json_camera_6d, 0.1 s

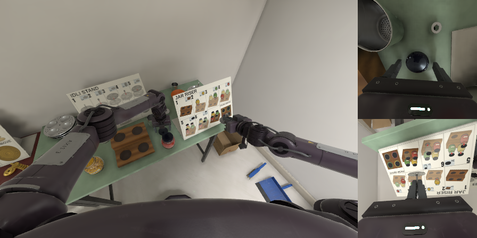R 253 -5 642, -22 -33 92, -97 20 -16, 3. L -108 73 811, 0 62 79, 98 -15 12, 84. Base. Head -3 52. Camera 1483, 0 -62 -79
{"right": {"position": [0.253, -0.005, 0.642], "rotation": [0.132, 0.923, 0.361, -0.967, 0.201, -0.159], "gripper": 0.003}, "left": {"position": [-0.108, 0.073, 0.811], "rotation": [-0.186, -0.772, 0.609, 0.983, -0.146, 0.115], "gripper": 0.084}, "base": [0.000, 0.000, 0.000], "head": [-0.049, 0.899]}

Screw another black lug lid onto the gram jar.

{"right": {"position": [0.253, -0.005, 0.642], "rotation": [0.133, 0.923, 0.361, -0.967, 0.201, -0.159], "gripper": 0.000}, "left": {"position": [-0.108, 0.077, 0.818], "rotation": [-0.186, -0.772, 0.608, 0.983, -0.146, 0.115], "gripper": 0.084}, "base": [0.000, 0.000, 0.000], "head": [-0.049, 0.899]}
